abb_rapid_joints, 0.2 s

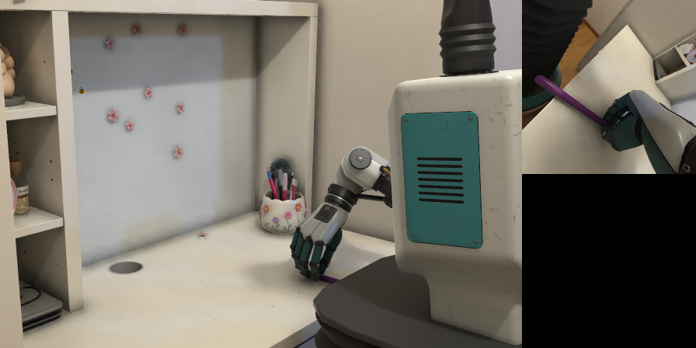R joints 14 37 120 76 -97 -62, 415 -247 15, 14 0 -99, 0 100 0, 8, tips 16 40 122, 21 62 125, 4 63 125, -12 60 122, -27 62 109. Torso joints 236. Camera -280 769 513, 62 -75 -23, -76 -64 1
MoveAbsJ [14.1,37.0,119.6,75.5,-96.7,-62.5], vmax, fine, tool0;
g_MoveTo 7.7;
Set_thumb [15.7,39.8,122.1];
Set_index [21.2,62.3,124.7];
Set_middle [4.0,62.8,124.6];
Set_ring [-12.1,60.2,121.6];
Set_little [-27.3,61.7,109.3];
Set_torso [235.7];

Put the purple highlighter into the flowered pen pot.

MoveAbsJ [14.0,36.9,119.5,75.1,-96.8,-62.7], vmax, fine, tool0;
g_MoveTo 0.0;
Set_thumb [15.8,45.3,120.0];
Set_index [21.1,56.7,123.5];
Set_middle [4.1,60.3,123.9];
Set_ring [-12.1,59.3,121.6];
Set_little [-27.3,61.2,109.4];
